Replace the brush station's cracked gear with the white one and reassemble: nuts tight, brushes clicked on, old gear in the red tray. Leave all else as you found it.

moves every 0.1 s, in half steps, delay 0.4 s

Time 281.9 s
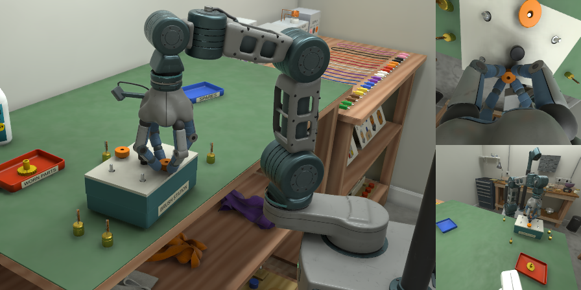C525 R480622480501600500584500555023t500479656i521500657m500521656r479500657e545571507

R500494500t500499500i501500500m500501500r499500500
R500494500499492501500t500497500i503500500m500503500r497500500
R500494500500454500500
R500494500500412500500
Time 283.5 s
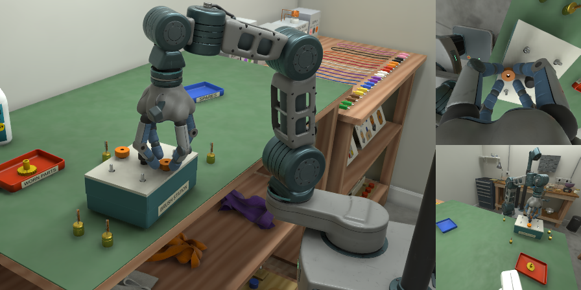C525 R480620480500600501429500570034t500474657i526500657m500527658r473500657e542572512

R501500501500386497500
R500500500500386500500
R500500500500388500500
R500500503500388500500
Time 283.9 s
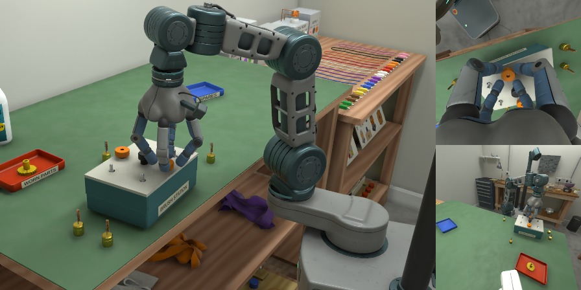C525 R480620480500600501400500495035t500473657i527500657m500527658r473500657e542572513

R499500501500388500500
R500500500500388500500
R500500500500386500500
R499500501500386500500
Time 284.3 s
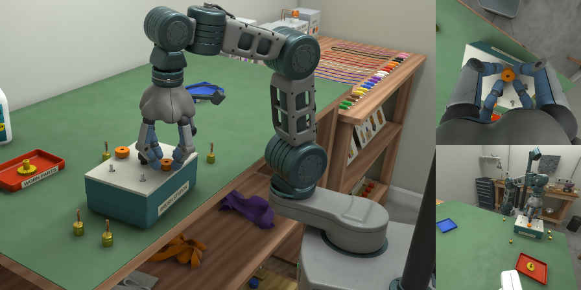C525 R480620480500600501437500422035t500473657i527500657m500527658r473500657e541572514

R499500501500388500500
R500500500500388500500
R500498500500388500500
R500498500500388500500
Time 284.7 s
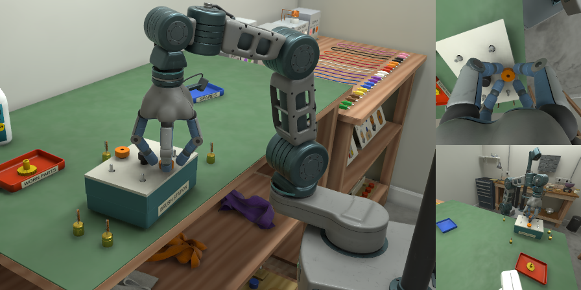C525 R480620480500600500516500401035t500473657i527500657m500527658r473500657e541573515

R499500501500388500500
R499500501500394500500
R500500500500432500500
hold
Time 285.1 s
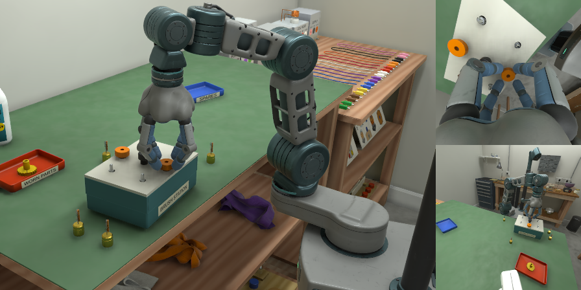C525 R480620481500600500584500446035t500473657i527500657m500527658r473500657e540573515

R500500500
hold
Rt500504500i496500500m500495500r505500500
R500504500
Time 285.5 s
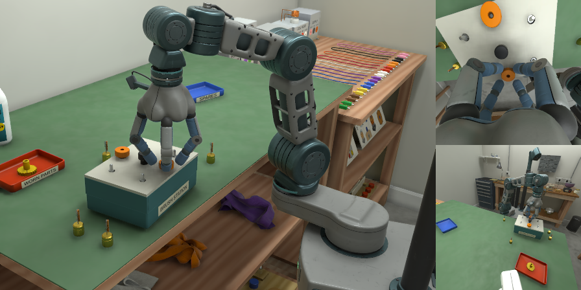C525 R480620481500600500599500513035t500473657i527500657m500527658r473500657e540573516

R500510500t500504500i496500500m500495500
R500510500t500504500i496500500m500495500r505500500
R500506500500508500500t500504501i496500501m500499500r499500500e497504506
R501504501500546500500t500499500i499500500m500497499r502500499
R500504503500588500500t500506496i489500494m500486493r513500494
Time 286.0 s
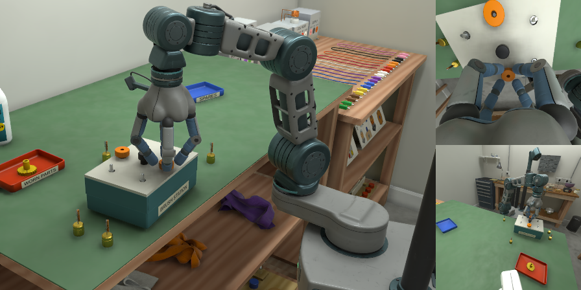C525 R480620481500600500599500514029t500476657i524500657m500524658r476500657e540573516

R500502500500608500500t500514492i479500488m500476487r524500488
R500500500500612500500t500519489i473500483m500470482r530500482
R500500500500612500500t500518491i474500484m500471483r529500483
R500498500500614500500t500517491
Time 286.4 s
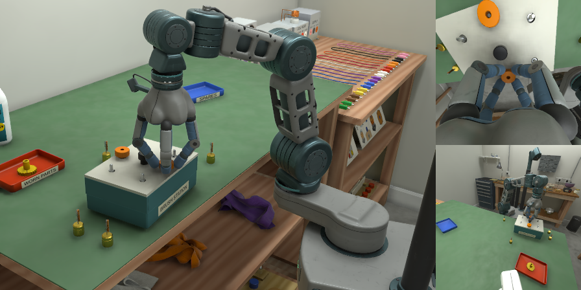C525 R480621481500600500600500500026t500478658i522500658m500523658r477500658e540574517

R500498500500614500500
R500498500500612500500
R500498500500612500500
R500498500500612500500
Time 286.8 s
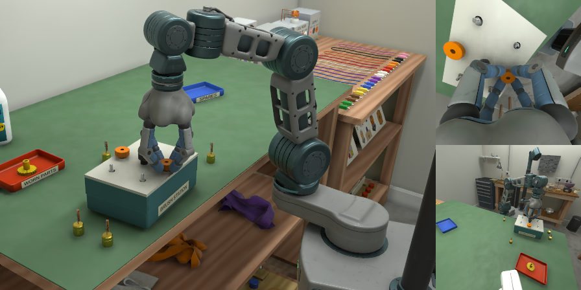C525 R480622481500600500569500427022t500480656i520500656m500520657r479500657e541573516

R500498500500612500500e499500501
R500498500500614500500
R501498501500614500500
R500498500500614500500
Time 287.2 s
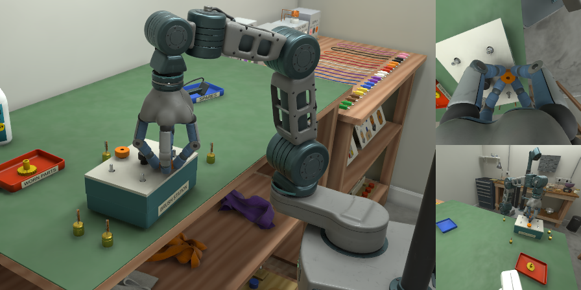C525 R480622480500600500492500400022t500479656i520500656m500520657r479500657e542572515

R500498500500612500500
R500498500500612500500
R500498500500614500500
R500498500500614500500
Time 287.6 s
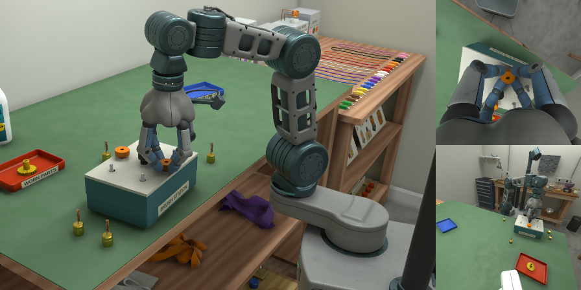C525 R480622480499600500420499440022t500479656i520500656m500520657r479500657e542572515

R500498500500612500500
R500500500500612500500e501500499
R501500499499612501500
R500498500499614501500
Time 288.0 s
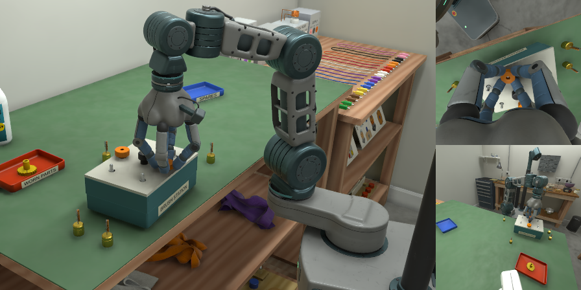C525 R480622480500600501402499519022t500479656i520500656m500520657r479500657e542572514

R500498500500614500500
R500498500500612500500m499472483
R500500500499612501500t500514493i478500487m499475486r526500485
R501500501499614501500t500512495i481500490m499479489r522500488
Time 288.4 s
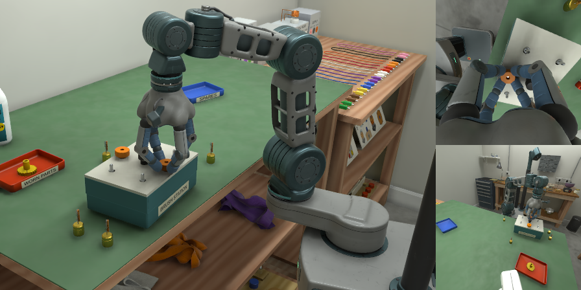C525 R480622480500600501448499585022t500479656i520500656m500520657r479500657e542571513

R501498501500614500500t500514493i478500488m499476486r525500486e504500493
R500500500500476500500t500515493i477500487m498475486r527500485
Rt500516492m498475486
Rm498475485
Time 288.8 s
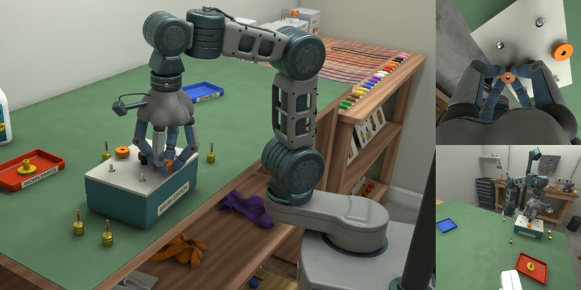C525 R480622480500600500528500596022t500479656i520500656m500520657r479500657e544571510

Rm498475486
Rm498475485
Rt500512494i481500490m499480489r521500489
R499496499t500504498i493500497m500493497r507500497
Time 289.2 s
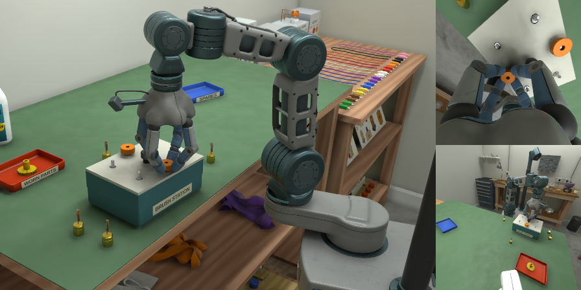C525 R480622480500600500539500592022t500479656i520500656m500520657r479500657e544571510

R499494499t500499500i501500500m500501500r499500500
Rt500497500i503500500m500503500r497500500
Rt500495500i504500500m500504500r496500500
Rt500496500
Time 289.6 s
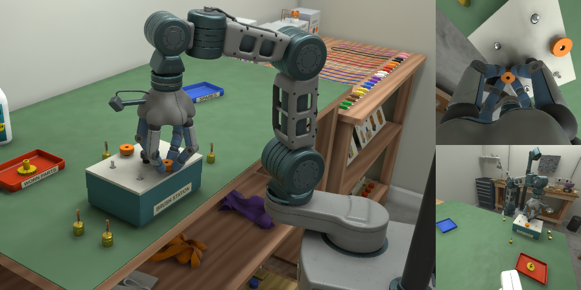C525 R480622480500600500539500592022t500479656i520500657m500520657r479500657e544571510

Rt500498500i503500500m500503500
R501496501500498500500t500498501i504500500m500504500r497500500
R503472506500488500500t500497501i504500500m500504500r497500500
R506448511500474500500r497500500
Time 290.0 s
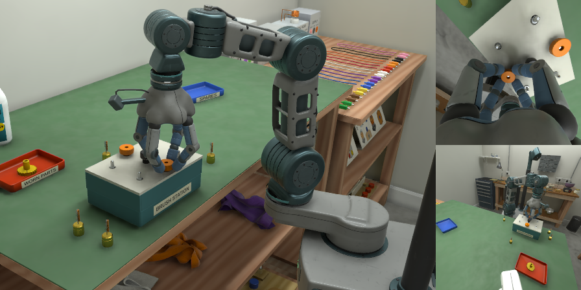C525 R479621480500600500538500592031t500475656i524500657m500525657r475500657e544571510

R507454516500444500500i502500500
R508472520500418500500
R514486528500406500500
R518492538501402499500
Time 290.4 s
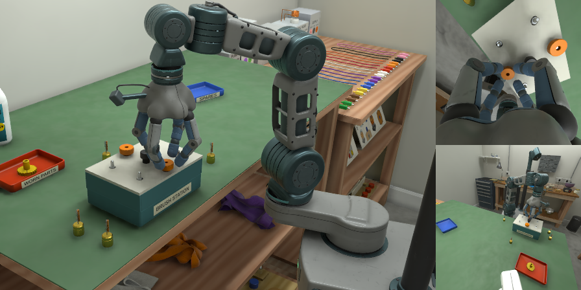C525 R480617481500600500532500595038t500472657i528500657m500529658r472500657e543571510

R521498547501402499500
R522502551500402500500
R524504552500402500500
R525504554500404500500
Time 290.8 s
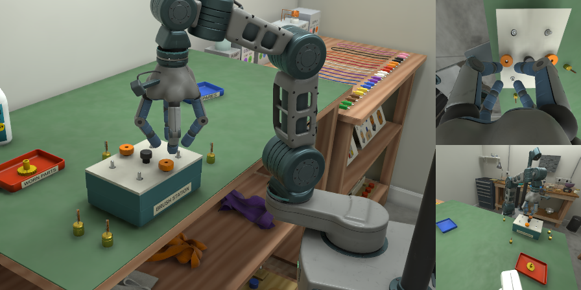C525 R482612486500600500473500596040t500471657i529500657m500529658r470500657e544571513

R524506552500404500500
R524508552500402500500
R525512551501402499500
R524514550501402499500
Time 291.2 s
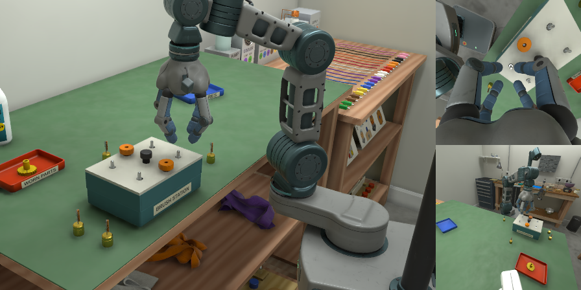C525 R487612497499600500416500554040t500471657i529500657m500530658r470500657e550571520

R522518548501402499500
R522522548500402500500
R521526547500402500500
R521530547500402500500
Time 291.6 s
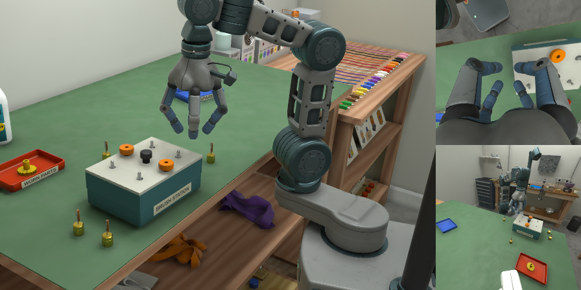C525 R492614508500600500401500485040t500471657i529500657m500530658r470500657e558571527

R521532544500402500500
R520530542500404500500
R520530542500404500500
R518530541500408500500
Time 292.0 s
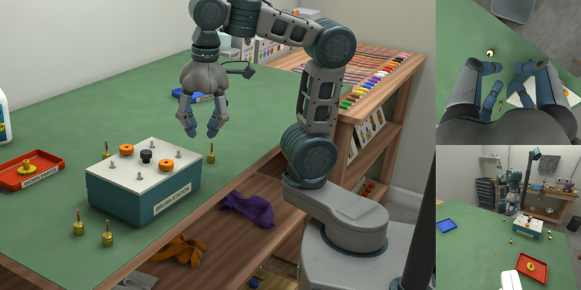C525 R497619518500600500436500423040t500471657i529500657m500530658r470500657e565571533

R513520527500442500500
R504506510500480500500
hold
hold
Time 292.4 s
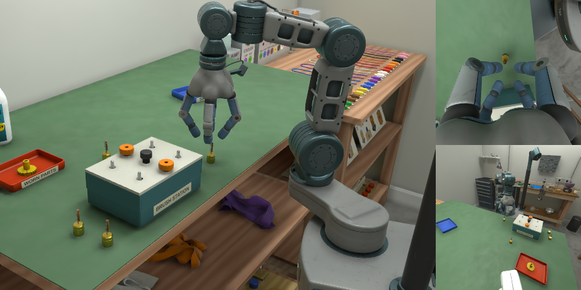C525 R501626528500600500503500400040t500471657i529500657m500530658r470500657e571571537

hold
hold
hold
hold
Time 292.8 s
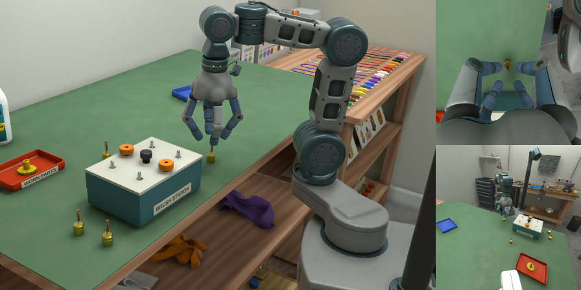C525 R502628530500600500520500402040t500471657i529500657m500530658r470500657e573571538

hold
R500544503t500505500i496500501m500495500r505500500
R501582507
R501576507t500505500i496500500m500495500r505500500
R500546503t500505500i494500500m500495500r505500500
R500522500t500505500i494500500m500495500r505500500
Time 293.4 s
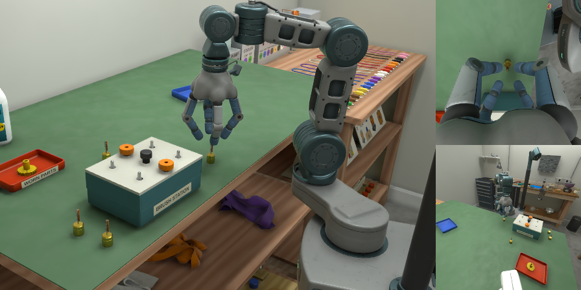C525 R502629530500600500519500402040t500471657i529500657m500529658r470500657e573571538

Rt500505500i495500500m500495500r505500500
Rt500505500i494500500m500495500r505500500
Rt500505500i495500500m500495500r505500500
Rt500501500i494500500m500497500r505500500
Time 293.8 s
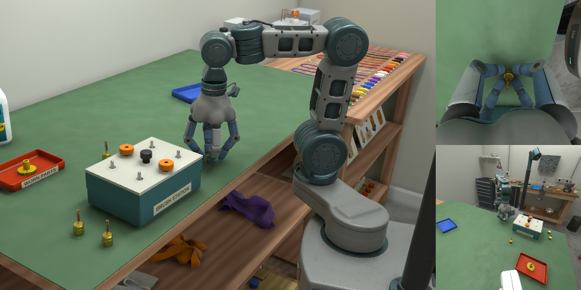C525 R502643531501600500520500402026t500478658i523500658m500523658r477500657e574571538

Rt500503498i495500497m500495497r504500498
Rt500509495i486500492m500486492r513500493
Rt500515492i478500487m500478487r521500487
Rt500516492i476500486m500476486r523500486
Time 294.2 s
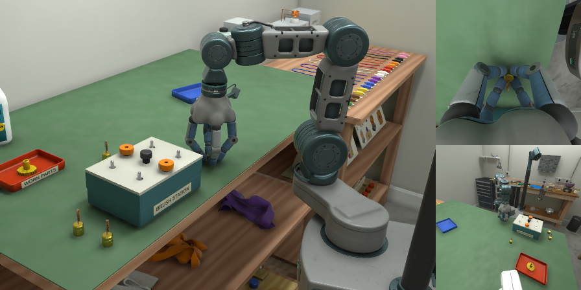C525 R502643531500600500519500402017t500483658i518500658m500519658r482500658e574571538

Rt500513493i480500488m500480489r519500489
R500492497t500510495i483500491m500483492r515500492
R494456489
R486420474
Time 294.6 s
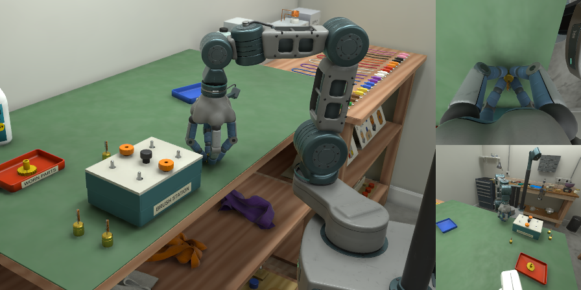C525 R502643531500600500519500402014t500484657i517500657m500517657r484500657e574571538

R476410456t500511495i482500490m500482490r517500491
R471416442t500512493i480500488m500479488r519500489
R471426439t500514493i478500487m500477487r521500488
R469438440t500515492i477500486m500477486r522500487
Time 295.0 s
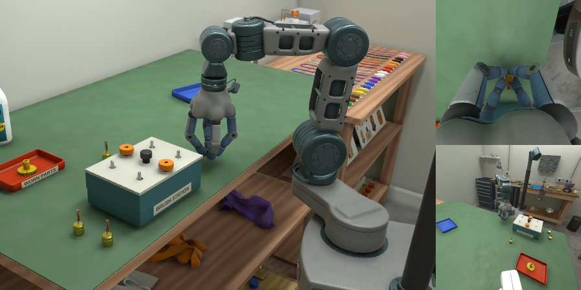C525 R502637529500600500519500402014t500484657i517500657m500517657r483500657e574571538

R463454429e438500474
R456470414e431502467
R454494408
R456514414
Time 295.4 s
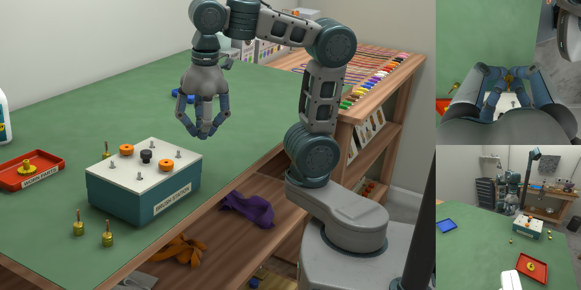C525 R496619518500600500519500402014t500484657i516500657m500517657r484500657e566571534

R473516448
R492506483
R500500500
Rt500510495i484500491m500484491r515500491
